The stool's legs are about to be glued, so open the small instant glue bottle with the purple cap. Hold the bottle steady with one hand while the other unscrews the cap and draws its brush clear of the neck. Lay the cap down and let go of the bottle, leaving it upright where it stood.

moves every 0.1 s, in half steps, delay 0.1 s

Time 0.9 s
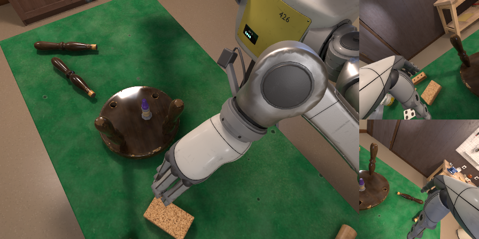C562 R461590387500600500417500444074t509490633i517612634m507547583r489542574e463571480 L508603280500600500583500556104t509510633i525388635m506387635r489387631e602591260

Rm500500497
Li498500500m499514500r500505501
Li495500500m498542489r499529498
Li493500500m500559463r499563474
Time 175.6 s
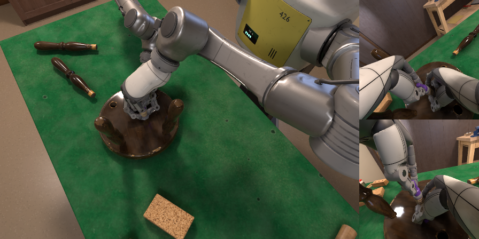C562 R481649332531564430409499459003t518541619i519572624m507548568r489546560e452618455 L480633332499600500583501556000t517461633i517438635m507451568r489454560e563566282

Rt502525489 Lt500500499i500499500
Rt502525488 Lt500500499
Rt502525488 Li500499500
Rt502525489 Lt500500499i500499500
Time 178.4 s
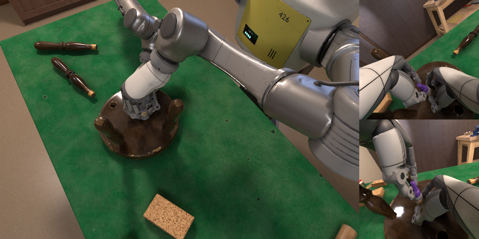C562 R481649332531564430409500460005t518538621i518572625m507548568r489546560e452618455 L480634331500600500583500556012t515470634i516429636m507453580r489457571e563566282

Rt500499499i500501499
hold
Rt500498500i500502500
Rt499497500i499504500
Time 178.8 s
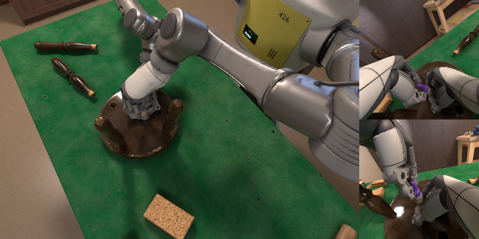C562 R481649332531564430409500459007t518538620i518573624m507548568r489546560e452618455 L480634331500600500583500556012t515470634i516429636m507453580r489457571e563566282

Ri500503500
Rt500499500i499500500
Rt499494501i500501500m500500503r500498503
Rt498490502i499504500m500500506r500499505
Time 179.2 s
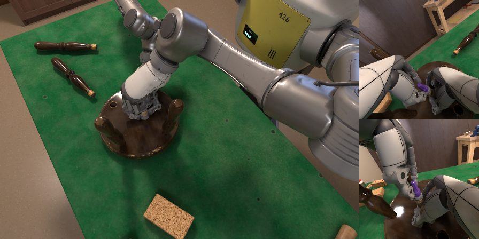C562 R481649332531564430409500459011t517535620i517575624m507548568r489546560e452618455 L480634331500600500583500556012t515470634i516429636m507453580r489457571e563566282

Rt498490502m500498508r500496507
Rt499493501i500502500m500499508r500499510
Rr500499509
Rm500501503r500501508
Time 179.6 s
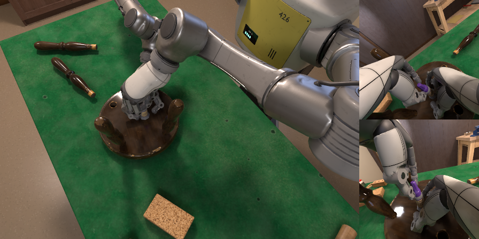C562 R481649332531564430409500460022t515525622i517580624m507546577r489542568e452617455 L480634331500600500583500556012t515470634i516429636m507453580r489457571e563566282

Rr500501505
Rr500501504
hold
Rr500501501
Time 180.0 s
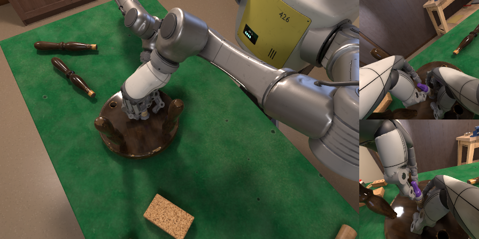C562 R481649332530565430409499460024t515523622i517579624m507547580r489543576e452617455 L480634331500600500583500556012t515470634i516429636m507453580r489457571e563566282

Rr500502500
R498498504r500502499 L503492499
R495488511 L503478499
R493480519 L502464501
R494474522r500499497 L503456504
R496478518 L504464502e507480508
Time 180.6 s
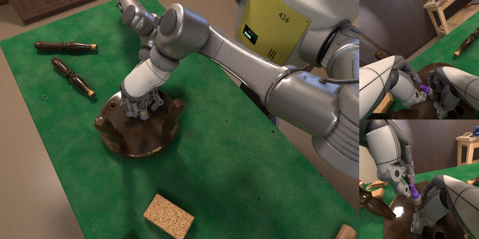C562 R480646334531564430409500460024t515523622i517579624m507547580r489545575e452615459 L480629331500600500583500556012t515470634i516429636m507453580r489457571e565563283

Rr500499497
R499496502 L501494498
hold
hold
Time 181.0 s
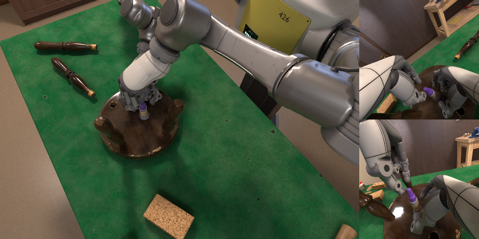C562 R479644336531564430409500459024t515523622i517579624m507547580r489544571e452613460 L480625331500600500583500556012t515470634i516429636m507453580r489457571e566561284

hold
L504498502
L505498503
L505498503
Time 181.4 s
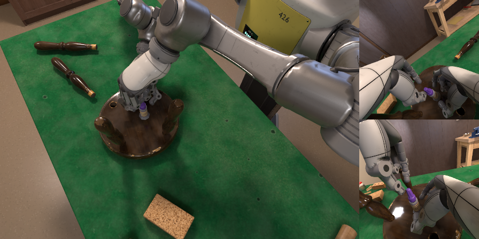C562 R479644336531564430409500459024t515523622i517579624m507547580r489544571e452613460 L480625331500600500583500556012t515470634i516429636m507453580r489457571e566561284

hold
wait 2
Rt499498502i499502503
Rt498491508i499511509
Rt496479512i499523511
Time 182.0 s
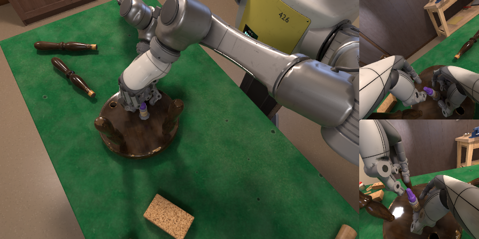C562 R479644336531564430409500459026t515522624i516581626m507547580r489544571e452613460 L480625332500600500583500556012t515470634i516429636m507453580r489457571e566561284

Rt495473508i501527506
Rt496477502i501516501
Ri501509499
hold
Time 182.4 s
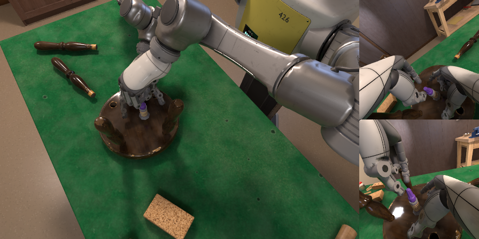C562 R479644336531564430409500459071t509491633i516610635m507547580r489544571e452613460 L480625332500600500583500556012t515470634i516429636m507453580r489457571e566561284

hold
hold
Rt501505500i500492501
Rt501508500i499489501
Rt502510500i500489500
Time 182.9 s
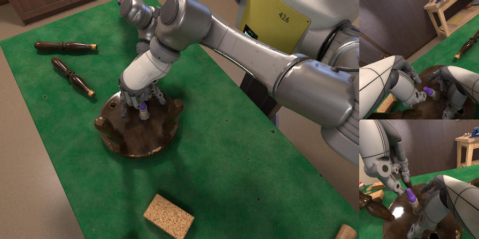C562 R479644336531564430409500459064t510495634i516605635m507547580r489544571e452613460 L480625332500600500583500556012t515470634i516429636m507453580r489457571e566561284

Rt502510500i500490500
Rt502510500i500490500
Rt502511500i500490500
Rt502511500i500490500
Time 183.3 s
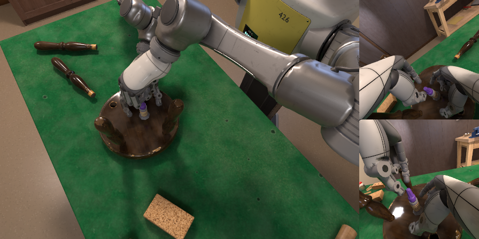C562 R479644336531564430409500459045t512508633i516591635m507547580r489544571e452613460 L480625332500600500583500556012t515470634i516429636m507453580r489457571e566561284

Rt502511500i500490500
Rt502511500i500495500
Rt501508501i500495500
Rt499496500i500499500
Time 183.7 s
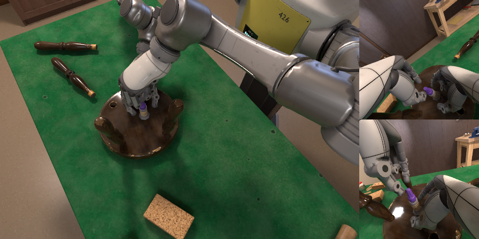C562 R479644336531564430409500459027t514521634i516582635m507547580r489544571e452613460 L480625332500600500583500556012t515470634i516429636m507453580r489457571e566561284

Rt500507499i501487498m500500499r500500499
Rt500499500i500499500m500500501r500499500
Rt501503500i500500501r500500501
Rt501512498i501489498m500500499r500500499
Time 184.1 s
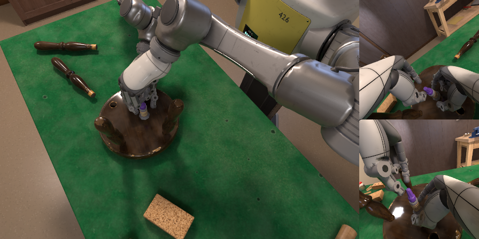C562 R479644336531564430409500459025t514522634i517578635m507547580r489543571e452613460 L480625332500600500583500556012t515470634i516429636m507453580r489457571e566561284

Rt500500501i499500500m499500500r500501500
Rt499498500i499503500
Rt499494501m500500501r500500501
hold
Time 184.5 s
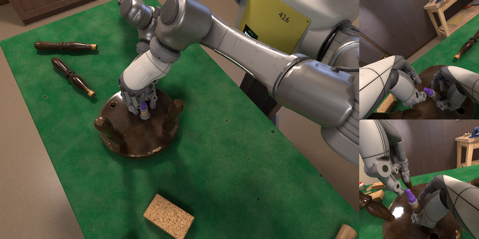C562 R479644336531564430409500459023t514523634i516577635m506547580r489544571e452613460 L480625332500600500583500556012t515470634i516429636m507453580r489457571e566561284

hold
R504506495
R506512492
R506510492
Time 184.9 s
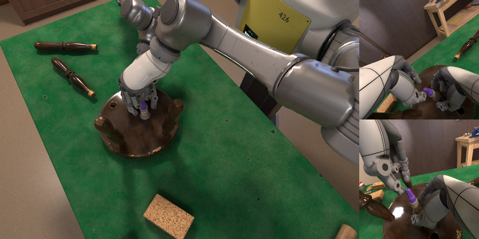C562 R480646335531564430409500459024t514523634i516578635m507547580r489544572e452615459 L480625332500600500583500556012t515470634i516429636m507453580r489457571e566561284

R504504497
hold
hold
Rt500502500i500499500
Rt501506500i500496500
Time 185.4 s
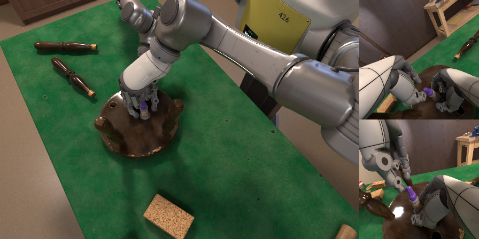C562 R480647334531564430409500459024t514523634i516578635m507547580r489544572e452615459 L480625332500600500583500556012t515470634i516429636m507453580r489457571e566561284

hold
Rt501505500i500496500
Rt501504500i500496500
Rt501504500i500496500
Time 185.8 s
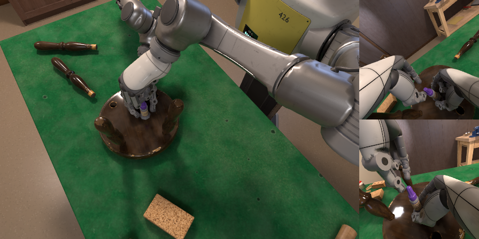C562 R480647334531564430409500459015t515529634i516574635m507547580r489544572e452615459 L480625332500600500583500556012t515470634i516429636m507453580r489457571e566561284

Rt501504500i500496500
Ri500496500
Rt500503500i500496500
Rt500504500i500495500
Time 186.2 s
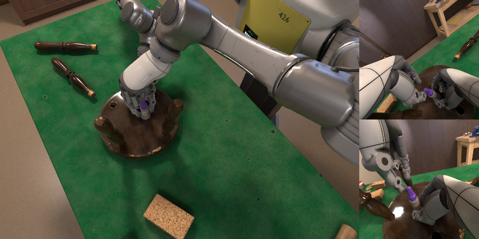C562 R480646334531564430409500459009t516533634i517570635m507547580r489544572e452615459 L480625332500600500583500556012t515470634i516429636m507453580r489457571e566561284

Rt500501500i500498500
Rt500506498i501493498m500500498r500500498
Rt501512496i502488496m500500496r500500497
Rt501514495i502487495r500500497
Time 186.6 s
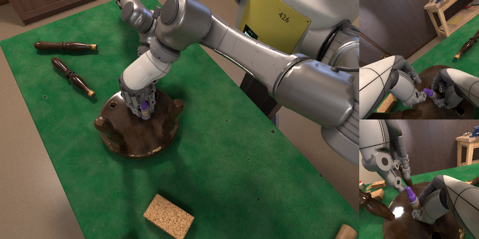C562 R480646334531564430409500459007t516534634i517568635m507547579r489544571e452615459 L480625332500600500583500556012t515470634i516429636m507453580r489457571e566561284

Rt501515496i502487496m500500497r500500497
Rt501514496m500500497r500500497
Rt501514496m500500497r500500497
Rt500509498i501491498m500500497r500500497
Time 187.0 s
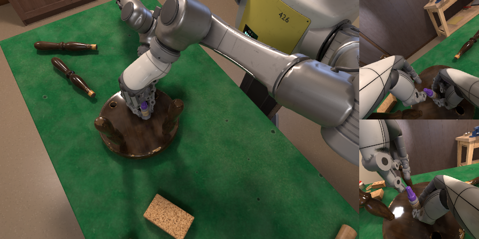C562 R480647334531564430409500459006t516535634i517567635m507547575r489544566e452615459 L480625332500600500583500556012t515470634i516429636m507453580r489457571e566561284

Rt500505499i501494499m500500497r500501497
Rt500505499m500500497r500501497
Rt500506498i501494498m500501497r500501498
Rt500507498m500501499r500501499
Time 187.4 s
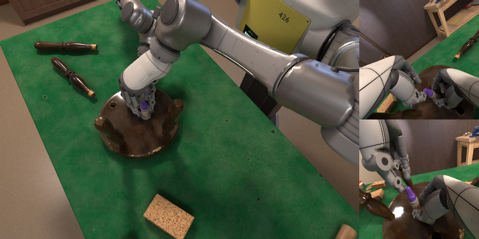C562 R480647334531564430409500459007t516534634i517568636m507548571r489545563e452615459 L480625332500600500583500556012t515470634i516429636m507453580r489457571e566561284

R502506501
R502514501
hold
R503508499t501508498i501493498
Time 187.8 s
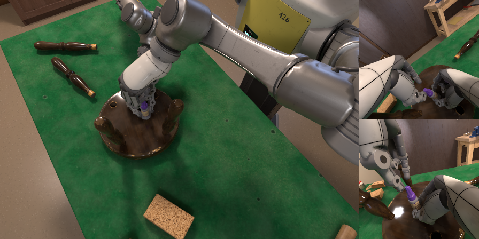C562 R480648335531564430409500459007t516535634i517567635m507548570r489545562e452616459 L480625332500600500583500556012t515470634i516429636m507453580r489457571e566561284

Rt500509498i501492498m500500499r500501499
Rt501510497i501490497m500500498
Rt501514496i502487496
Rt502523492i503478492m499500500
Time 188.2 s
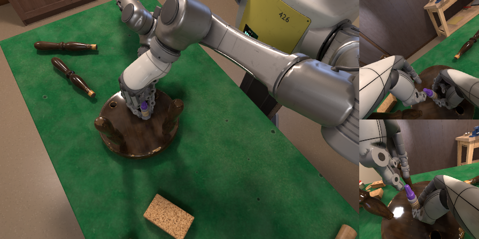C562 R480648335531564430409500459006t516535634i517567635m507549569r489546561e452616459 L480625332500600500583500556012t515470634i516429636m507453580r489457571e566561284

Rt503529488i505472488
Rt503529488m500500499
Rt503529488r500500499
Rt503529488i505472488
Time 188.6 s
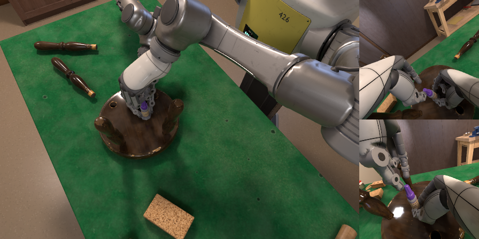C562 R480648334531564430409500459005t516536634i517566635m507548568r489546561e452616459 L480625332500600500583500556012t515470634i516429636m507453580r489457571e566561284

Rt503528488
Rt503528488
Rt503528488
Rt504532485i505466483
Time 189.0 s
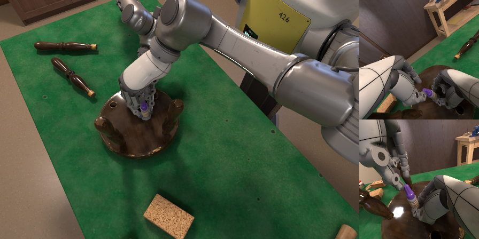C562 R480648334531564430409500459004t516537633i519566635m507548568r489546560e452617459 L480625332500600500583500556012t515470634i516429636m507453580r489457571e566561284

Rt505541478i507459476
Rt506542477i508458475
Rt506543476i509457474
Rt506542477
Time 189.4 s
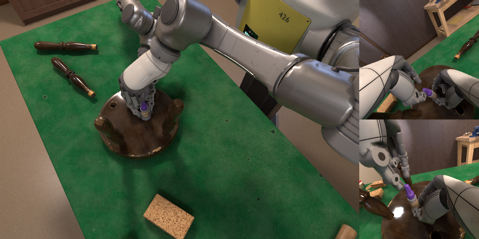C562 R480648334531564430409499459004t517538633i517567635m507548568r489546560e452617459 L480625332500600500583500556012t515470634i516429636m507453580r489457571e566561284

Rt505542477i509456474
Rt505542477
Rt505542477
Rt505541477
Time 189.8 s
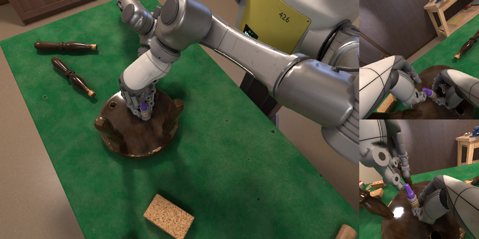C562 R480648334531564430409499459003t517538633i517567635m507548568r489546560e452617459 L480625332500600500583500556012t515470634i516429636m507453580r489457571e566561284

R502506501t505541477
R502512501t505541477
R502516501t505541477
R502518501t506541477
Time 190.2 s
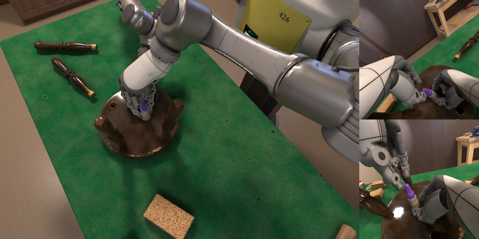C562 R480648334531564429409499459003t517538633i518567635m507548568r489546560e452617459 L480625332500600500583500556012t515470634i516429636m507453580r489457571e566561284

Rt505541478i509455473
Rt505541477i508456474
Rt506541477
R501514498t504533485i506465483
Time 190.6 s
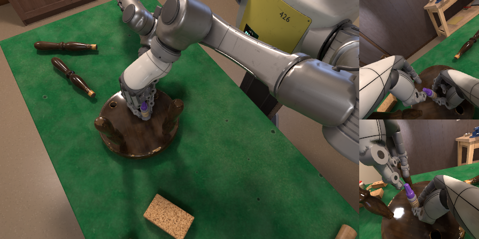C562 R480648335531563429409499459003t517539633i518567635m507548568r489546560e452617459 L480625332500600500583500556012t515470634i516429636m507453580r489457571e566561284

R501508498t501512496i501487496
R501500498t500499500i500501500
R502498501
R502496501
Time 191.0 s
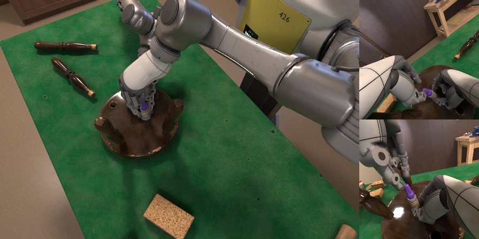C562 R480648334531564430409500459006t516536633i517569635m507548568r489546560e452617459 L480626332500600500583500556012t515470634i516429636m507453580r489457571e566561284

R504494502
Rt500500499i500501500
R504496500t499494500i500505500m500499502r500499502
Rt498491500i499507499m500499506r500498505
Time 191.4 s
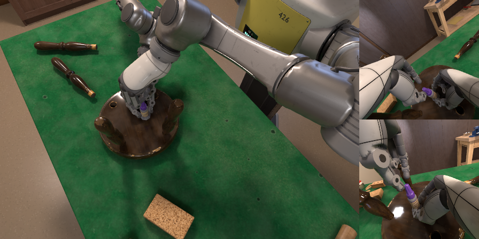C562 R480647335531564430409500459008t516536633i517571636m507548568r489546560e452616459 L480625332500600500583500556012t515470634i516429636m507453580r489457571e566561284

Rt499492501i499505500m500498508r500497507
R502498501t499497501i499501500m500499508r500498507
Ri500498501m500500506r500499505
R504498497i500497500m500500502r500500503
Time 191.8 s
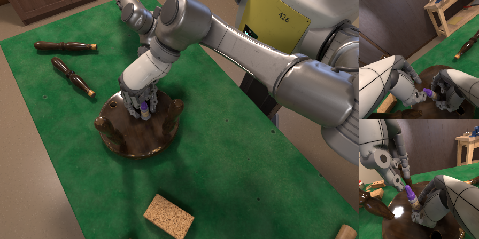C562 R480647334531564430409500459018t515527634i517576635m507546576r489543567e452616459 L480625332500600500583500556012t515470634i516429636m507453580r489457571e566561284

R505498494m500501502r500500502
R505498494
hold
hold
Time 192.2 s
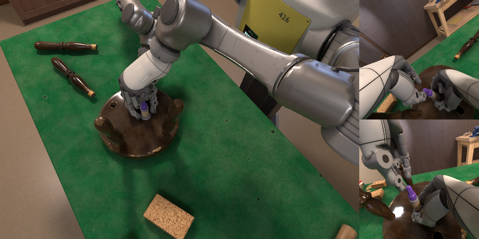C562 R480647333531564430409500459016t515528634i517574635m507547579r489543571e452616458 L480625332500600500583500556012t515470634i516429636m507453580r489457571e566561284

hold
Rt501503500i500497500
Rt501504500i500495500
Rt501504500
Rt501504500i500495500
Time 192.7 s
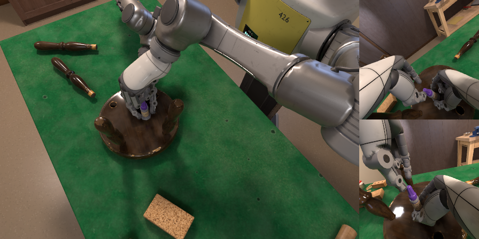C562 R480647333531564430409500459011t515531634i517570635m507547579r489543571e452616458 L480625332500600500583500556012t515470634i516429636m507453580r489457571e566561284

Ri500495500
Rt500504500i500495500
Rt500503499i500496499
Rt500509498i501492497m500500498r500501498
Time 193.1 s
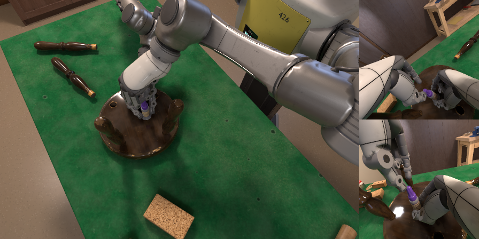C562 R480647333531564430409500459008t516533634i516567636m507547580r489543571e452616458 L480625332500600500583500556012t515470634i516429636m507453580r489457571e566561284

Rt501514496i502487495m500500496r500500497
Rt501514496r500500497
Rt501515496i502487496m500500497r500500497
Rt501515496i502487496m500500497r500500497
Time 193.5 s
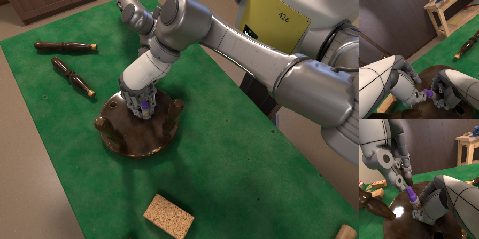C562 R480647333531564430409500459007t516534634i517566635m507547576r489543567e452616458 L480625332500600500583500556012t515470634i516429636m507453580r489457571e566561284

Rt501515496m500500497r500500497
Rt501514496m500500497r500501497
Rt501512497i502488497m500500497r500501497
Rt500507498i501493498m500500497r500501497
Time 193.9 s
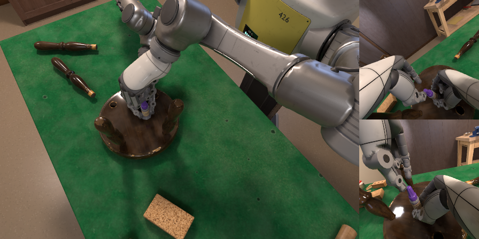C562 R480647333531564430409500459006t516534634i517566635m507548572r489544563e452616458 L480625332500600500583500556012t515470634i516429636m507453580r489457571e566561284

Rt500506498i501494498m500500497r500501498
R504502502t500506498
R504508502t500506498m499500500r500501500
R502510501t500506499
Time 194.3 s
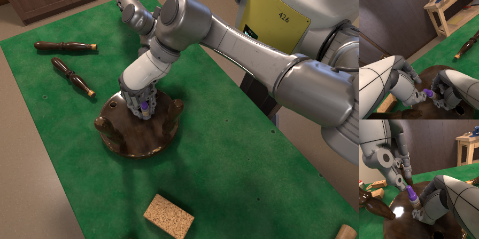C562 R480648334531564430409500459007t516534634i517567635m507548569r489545561e452617458 L480625332500600500583500556012t515470634i516429636m507453580r489457571e566561284

Rt500507498i501492498
Rt500509498i501490498m500501499
Rt500510497i501489497r500501499
R502506501t500511497i501488497
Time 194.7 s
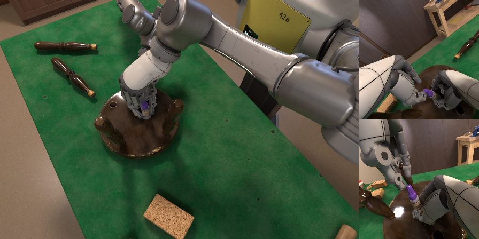C562 R480648334531564430409500459007t516534634i517566635m507548569r489546561e452617458 L480625332500600500583500556012t515470634i516429636m507453580r489457571e566561284

Rt502523492i504477491m500500501r500500501
Rt504537483i507463481r500499501
Rt506544476i509457474
Rt506543477m500500499r500500499
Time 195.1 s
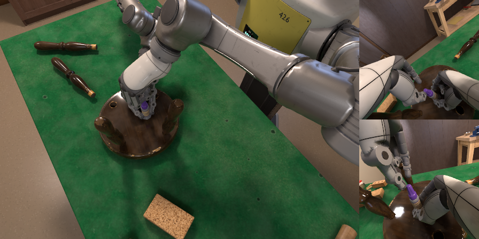C562 R481648334531564430409500459004t516537633i518565635m507548569r489546562e452617458 L480625332500600500583500556012t515470634i516429636m507453580r489457571e566561284

Rt505542477i508457474
Rt505542477
R500506500t505542477m500500499r500501499
Rt505541477i509456473
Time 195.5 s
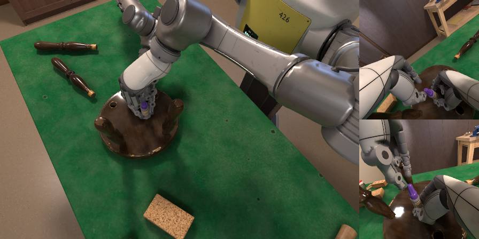C562 R481648334531564430409500459003t517538633i518566635m507548568r489546561e452617458 L480625332500600500583500556012t515470634i516429636m507453580r489457571e566561284

Rt505541477
R500504500t502522491i504475490
R500500500t500499500i500499500r500499500
R502498501i498501500
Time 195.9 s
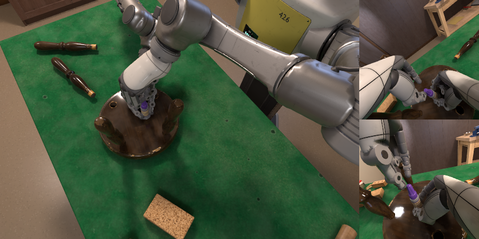C562 R480648334531564430409500459004t516537633i524566636m507548568r489547560e452617458 L480625332500600500583500556012t515470634i516429636m507453580r489457571e566561284

R502496501t500499500i494501499
Ri498500499
R503496499t500499500
Rt499495500i499503500m500500502r500500502
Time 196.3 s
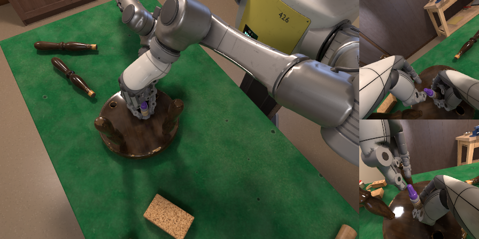C562 R480648334531564430409500459008t516535633i518569635m507548568r489546560e452617458 L480625332500600500583500556012t515470634i516429636m507453580r489457571e566561284

Rt499494501i499504500m500499506r500499506
Rt499495501i499504500m500498507
R501498503i499501500m500497505r500499506
R500496504m500498504r500499505
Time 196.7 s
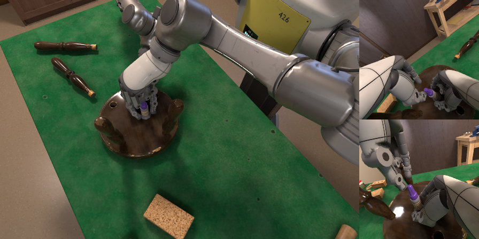C562 R480648334531564430409500459015t515529634i516573635m507546575r489545567e452617458 L480625332500600500583500556012t515470634i516429636m507453580r489457571e566561284

R501496507m500500502r500499504
Rt500501500i500499500m500500503
R501498503
Rm500501502r500500501
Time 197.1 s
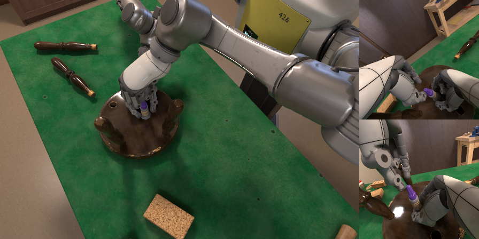C562 R480647334531564430409500459014t515529634i516573635m507545578r489544571e452616459 L480625332500600500583500556012t515470634i516429636m507453580r489457571e566561284

hold
Rt500502500i500497500m500502502
Rt501504500i500495500
Rt501504500i500495500
Rt501504500i501494500
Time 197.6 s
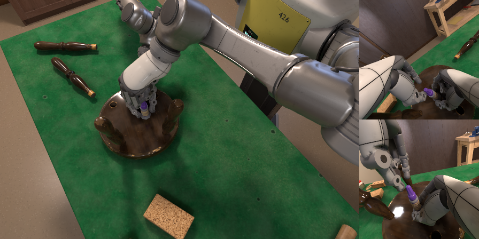C562 R480647334531564430409500459011t515531634i516570636m507547580r489544571e452616459 L480625332500600500583500556012t515470634i516429636m507453580r489457571e566561284

Rt500501500i500497500
Rt500504499i500495498r500500499
Rt501510497i501490496m500500497r500500497
Rt501514495i502486495
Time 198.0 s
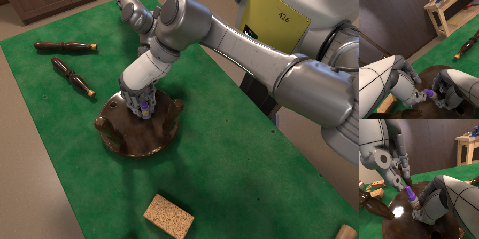C562 R480647334531564430409500459008t516533634i517567635m507547580r489544571e452616459 L480625332500600500583500556012t515470634i516429636m507453580r489457571e566561284

Rt501514496i502487496m500500496r500500497
Rt501514496m500500497r500500497
Rt501513496m500500497r500500497
Rt501513496m500500497r500500497
